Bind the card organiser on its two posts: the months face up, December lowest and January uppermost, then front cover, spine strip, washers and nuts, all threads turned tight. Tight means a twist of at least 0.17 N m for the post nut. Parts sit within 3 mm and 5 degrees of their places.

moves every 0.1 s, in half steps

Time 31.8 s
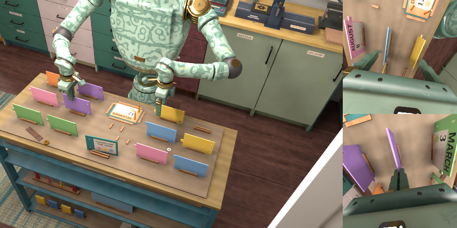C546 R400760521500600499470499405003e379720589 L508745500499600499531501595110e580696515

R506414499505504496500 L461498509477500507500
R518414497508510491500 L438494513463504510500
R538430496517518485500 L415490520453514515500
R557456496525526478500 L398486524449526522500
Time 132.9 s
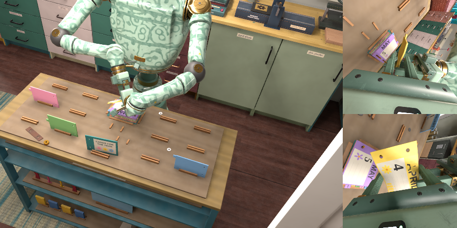C546 R468749510531577444535436432094e384709567 L463742501466565568470424557024e540700507

hold
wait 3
L505492492
L511482479
L516472470
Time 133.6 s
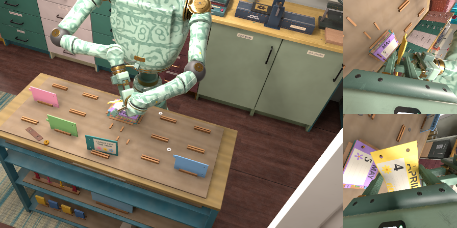C546 R468749510531577444535436432094e384709567 L464739498466565568470424557024e540698507

L517470468
R499508506504506500500 L513478475
R495514511513514501500 L505490489
R494522517522524502500 L502498497
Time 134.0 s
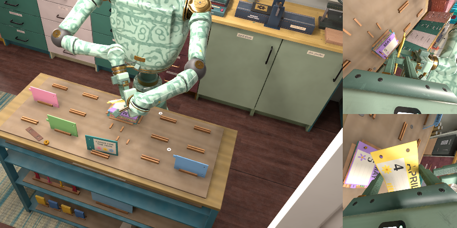C546 R467751511526581447530441425094e385709567 L466735494466565568470424557024e539694505

R491532522531534503500 L502502501
R488540530540544504500 L504506505499496497500
R487544536546550505500 L509510508497492493500
R487548539548550506500 L518516513496484488500
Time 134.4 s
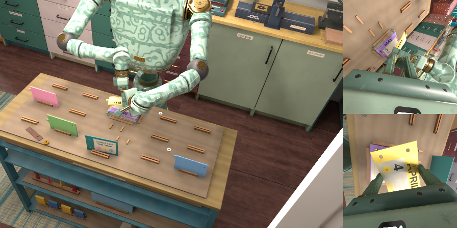C546 R464759518509595469502469405094e392712563 L468736495465567566465426557024e542695505

R489550540546548505500 L524520522496476483500
R491546537542544505500 L530526528495470478500
R494538529533536504500 L536530529494468475500
R495530520522524502500 L538532533494464472500
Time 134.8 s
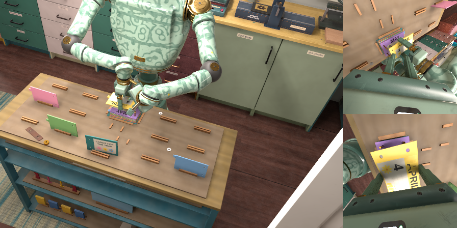C546 R463768525501600494475495403094e398713561 L474741500463574556444434551024e556697507

R497522512513512501500 L540532534493464470500
R500512504506506501500 L539530532494466472500
R499506502 L534528528493468477500
L528522522496474481500
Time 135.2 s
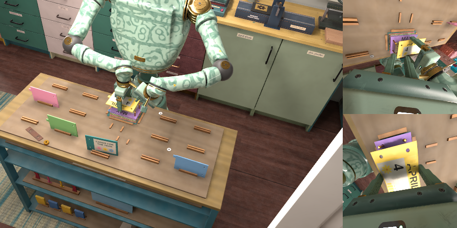C546 R462770526500600501469501405094e399713560 L483748507467585540419452534024e569695510

L522518518498482485500
R500502500 L513512510498490492500
L504506505499496497500
hold
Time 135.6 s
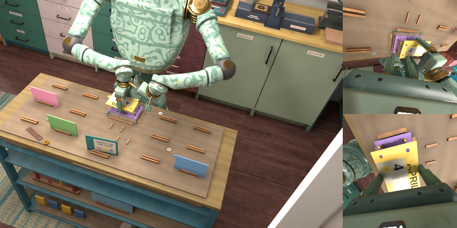C546 R462770526500600501469500405094e399713560 L485750509469587537414457528024e572695511

L502502501
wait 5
R506504499
R512504496
R517504496
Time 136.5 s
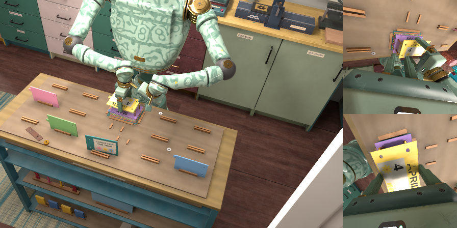C546 R464771526500600501469500405094e401713560 L485750509469587537414457528024e572695511

R519504496501498498500
R515506498
R508508498
R503510499
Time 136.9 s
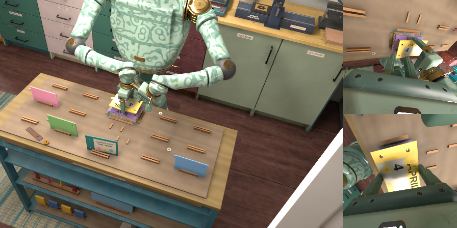C546 R466771525501600501470501405094e403714559 L485750509469587537414457528024e572695511

R502512501
R500512500
R500510500
hold
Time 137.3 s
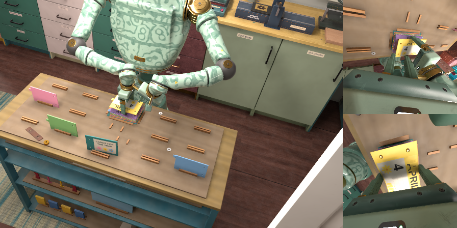C546 R467774525501600501470501405094e404715560 L485750509469587537414457528024e572695511

R499504502
hold
hold
R500502500
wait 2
R500506500 L503500499498506499540
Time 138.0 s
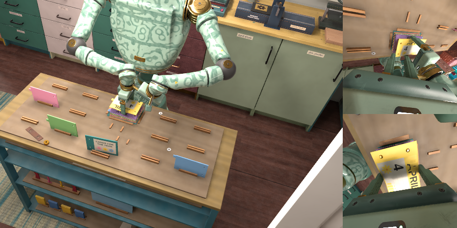C546 R467774525501600501470501405094e404715560 L485750509469587537414457528024e572695511

R500512500 L507500500496512500540
R500518500 L514500497490524501540
R501522503 L522498495486536500540
R501518503 L528496494483546501540
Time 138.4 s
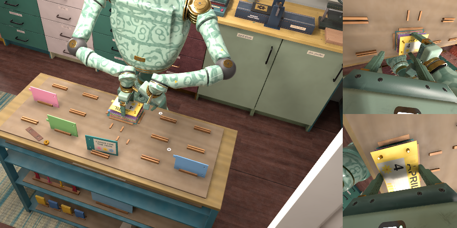C546 R467777525501600501470501405094e405716561 L488749508475590536421460546096e572694510

R500510500500500500516 L531496491478556501514
L535496489476564501500
R500504500 L538496488474568500500
L539494487474570500500
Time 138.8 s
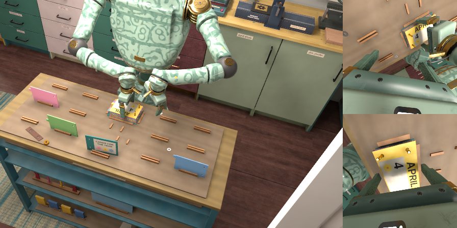C546 R467778525501600501470501405110e405717561 L495748506487595529447469579110e572691510

L537494486474570500500
R500496500 L536496484474566500500
R500488500 L535496486477562500500
R500472500 L528496489481556500500
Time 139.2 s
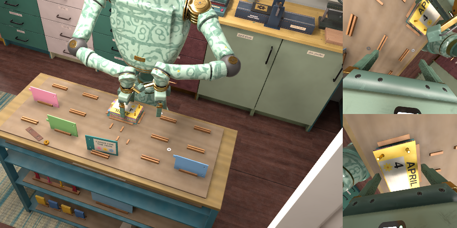C546 R467777525501600501470501405110e405716560 L504746502499599511501489599110e576690511

R499456502 L524496489483546501500
R500440500 L517498492486534500500
R497428498 L512498496491524499500
R482434491 L506500499496514500500
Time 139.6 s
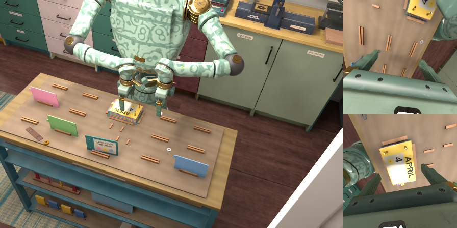C546 R466764525501600501470501405110e401709556 L508745500500600501529499596110e580690513

R461450483 L503502499
R435472471
R413492462
R395502453
